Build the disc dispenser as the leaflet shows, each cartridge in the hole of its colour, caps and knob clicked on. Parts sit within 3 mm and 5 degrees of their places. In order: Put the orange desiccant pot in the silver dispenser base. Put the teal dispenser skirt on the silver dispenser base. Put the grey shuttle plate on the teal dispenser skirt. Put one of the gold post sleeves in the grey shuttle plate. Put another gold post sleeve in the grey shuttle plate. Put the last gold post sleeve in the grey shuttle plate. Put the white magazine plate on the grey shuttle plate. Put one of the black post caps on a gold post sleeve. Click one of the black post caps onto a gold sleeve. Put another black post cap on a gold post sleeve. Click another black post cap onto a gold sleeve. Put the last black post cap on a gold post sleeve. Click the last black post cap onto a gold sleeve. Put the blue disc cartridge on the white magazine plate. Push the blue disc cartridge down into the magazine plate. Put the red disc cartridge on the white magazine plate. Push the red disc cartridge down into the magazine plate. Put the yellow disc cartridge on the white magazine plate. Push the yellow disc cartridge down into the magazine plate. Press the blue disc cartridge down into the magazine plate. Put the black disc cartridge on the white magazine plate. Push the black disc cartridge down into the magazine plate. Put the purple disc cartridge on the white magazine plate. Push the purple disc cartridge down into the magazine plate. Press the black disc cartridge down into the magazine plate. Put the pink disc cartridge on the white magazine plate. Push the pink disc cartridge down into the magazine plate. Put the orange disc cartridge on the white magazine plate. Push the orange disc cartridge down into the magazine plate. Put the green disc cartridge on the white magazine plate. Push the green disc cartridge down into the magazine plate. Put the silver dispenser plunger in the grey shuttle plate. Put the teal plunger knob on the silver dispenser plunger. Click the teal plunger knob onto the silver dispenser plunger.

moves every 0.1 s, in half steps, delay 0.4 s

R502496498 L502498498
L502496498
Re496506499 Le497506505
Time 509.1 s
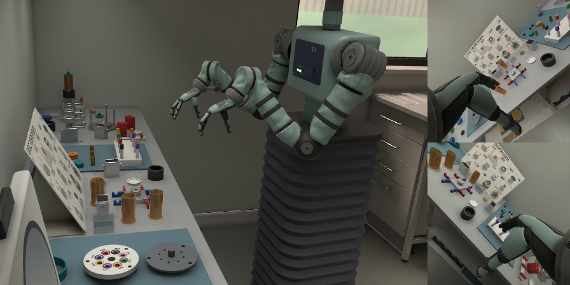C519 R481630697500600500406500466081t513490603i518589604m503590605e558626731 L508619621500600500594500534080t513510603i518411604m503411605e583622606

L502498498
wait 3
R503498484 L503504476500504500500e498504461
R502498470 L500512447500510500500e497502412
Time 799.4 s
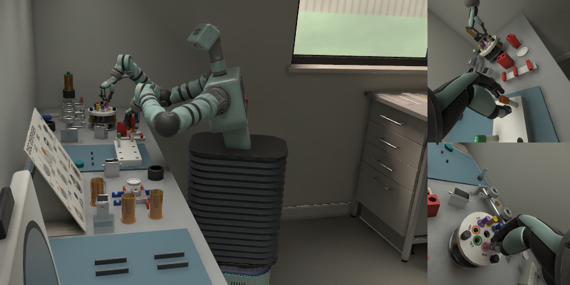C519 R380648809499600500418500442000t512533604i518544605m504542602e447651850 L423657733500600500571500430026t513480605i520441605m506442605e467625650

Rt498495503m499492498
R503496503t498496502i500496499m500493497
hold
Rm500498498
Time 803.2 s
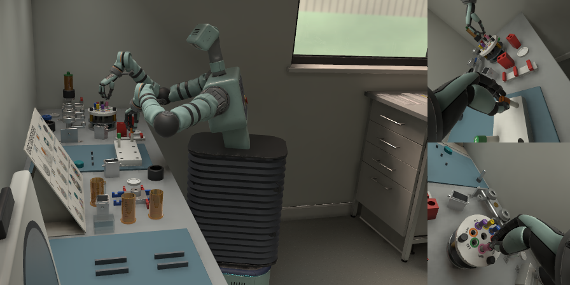C519 R380644809500600500418500442000t514534604i518545604m504544604e445648851 L422657733500600500571500430010t513472605i520449605m506450605e467624649

R516466551 L499430504
R520458566 L497416512
R521454571 L488410528500496500500
R517456568 L477408543500492500500
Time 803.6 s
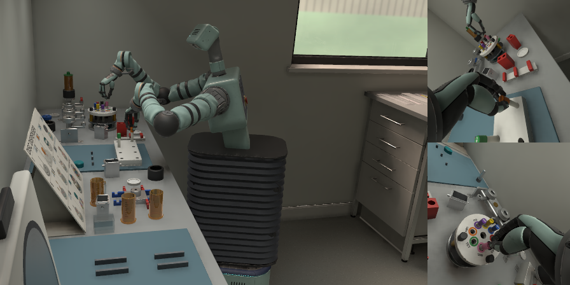C519 R380643810500600500418500442000t514534604i518545604m504544604e446647852 L422656733500600500571500430007t513470604i520449605m505451605e467623649

R513464554e504478528 L465420561500488500500
R512474537e502486515 L456438577499486502500
R507486519 L450456585501486502500
L446470590501484502500
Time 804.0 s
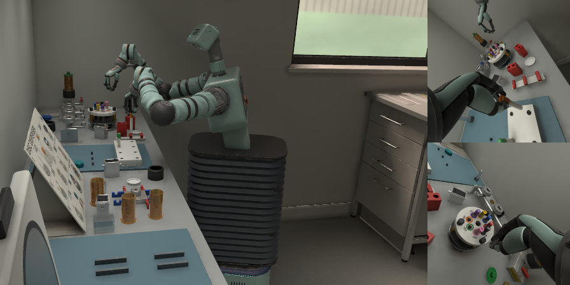C519 R384635823500600500418500442000t514534604i518545604m504544604e447643861 L421639736500600500572500431007t513471604i520450605m505451605e461614653

L446484592501482502500e436492602
L446492592501482502500e447498603
L445498594501482502500e457498604
L445500594501484502500e464502606
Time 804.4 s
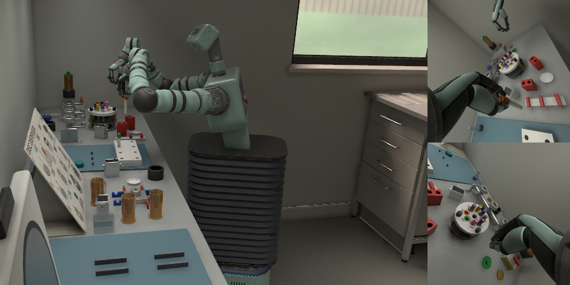C519 R386630832500600500418500442000t514534604i518545604m504544604e448639866 L411625752501600500579499438007t513471604i520450605m505451605e444608670

L445502594501484502500
L446508590501482502500
L448520583501484502500
L459534569503488503500
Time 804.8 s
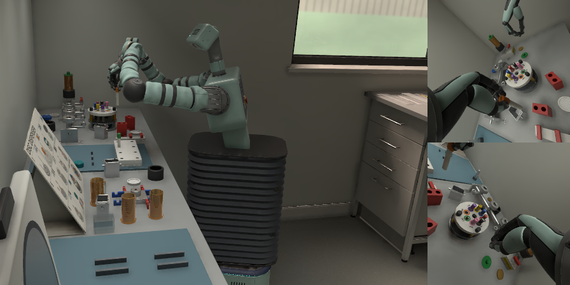C519 R386630832500600500418500442000t514534604i518545604m504544604e448639866 L398623773501600499586499449007t513471604i520450605m505451605e432604692

L476544539503492503500
L492544512
L501532498
L501518496t500490497
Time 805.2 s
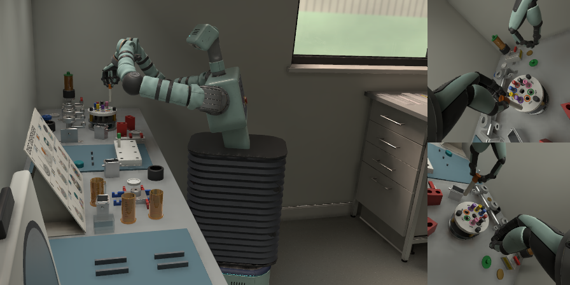C519 R386630832500600500418500442000t514534604i518545604m504544604e448639866 L386625793501600499592498461007t513471604i520450605m505451605e428604716

L501510496
L502504499
L502500499
hold
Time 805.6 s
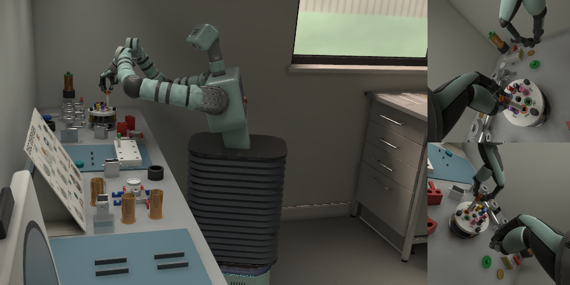C519 R386630832500600500418500442000t514534604i518545604m504544604e448639866 L383634798500600500593500464007t513471604i520450605m505451605e428609721

hold
hold
hold
R503494497 L503496497
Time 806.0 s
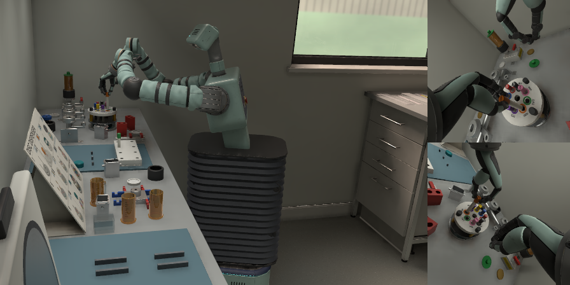C519 R386630832500600500418500442000t514534604i518545604m504544604e448639866 L383636798500600500593500464007t512471604i520450605m505451605e427610720

R504494495 L504496495
hold
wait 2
Lt502490497m500504499
hold
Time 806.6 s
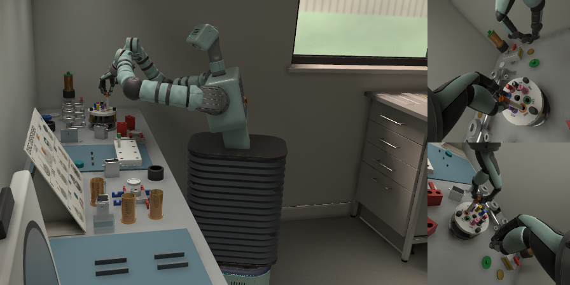C519 R386629832500600500418500442000t514534604i518545604m504544604e448639866 L383636798500600500593500464007t512471604i520450605m505451605e427610720

hold
Li499507498m500504498
hold
hold
hold
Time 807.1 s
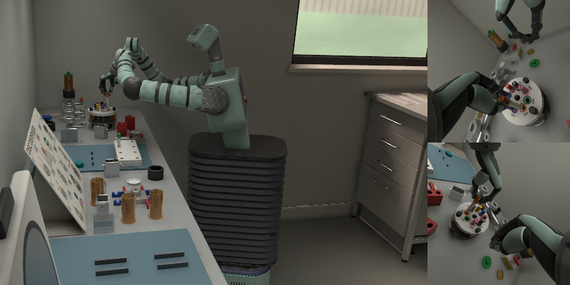C519 R386629832500600500418500442000t514534604i518545604m504544604e448639866 L383636798500600500593500464007t513471604i520450605m505451605e427610720

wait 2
L503498497502500501500
L503500497503500503500
L503504497
L503508497
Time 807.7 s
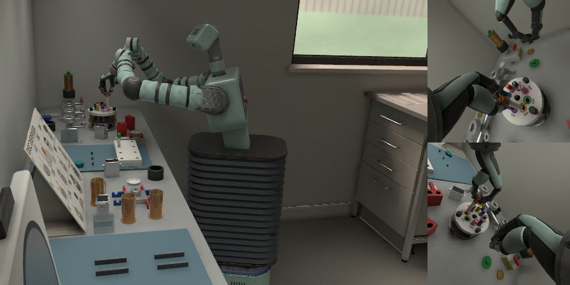C519 R386629832500600500418500442000t514534604i518545604m504544604e448639866 L383636798500600500593500464007t513471604i520450605m505451605e427610720

L502510499
L502508499
L502504499
hold
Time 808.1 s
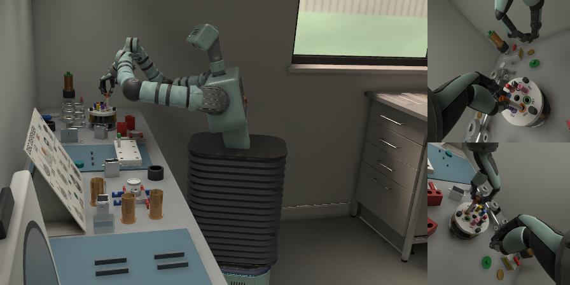C519 R386629832500600500418500442000t514534604i518545604m504544604e448639866 L383637798499600502593502464007t513471604i520450605m505451605e427611719

hold
Lt501492498i499505499m500503499
L502500499500498500500t500497500i500502500m500501500
Lt500501500i500499500m500499500
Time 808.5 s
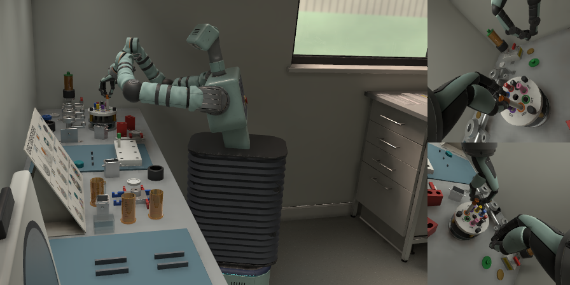C519 R386629832500600500418500442000t514534604i518545604m504544604e448639866 L383638798498600502593502464007t513471604i520450605m505451605e427612719

Lt500501500i500499500m500499500
Lt500502500i500498500m500498500
Lt500502500i500497500m500497500
Lt500506500i500494500m500493500
R504496495 L502494499t500506500i500494500m500492500
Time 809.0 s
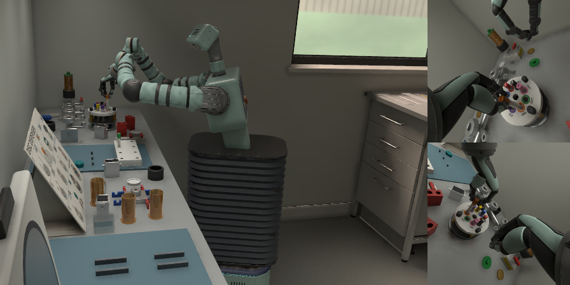C519 R386630832500600500418500442000t514534604i518545604m504544604e448639866 L383639798498600501594502465009t513472605i520449606m505451605e427612719

R502496480 L503474497
R499496460 L505454491502502501500
R497494439 L515448465500504500500
R498492422e477496451 L525454437500506500500t500501500
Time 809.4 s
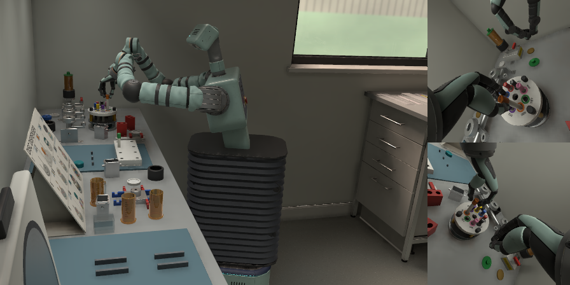C519 R386629832500600500418500442000t514534604i518545604m504544604e448639866 L383639798499600501594502465018t513476605i520445606m505446605e427612719

R496492413e477496443 L530472413500506500500
R496494409e478494441 L536496400499508498500
R498496414500500500500e482494442 L539510397499508498500
R499500425e487496446 L538516399499508498500
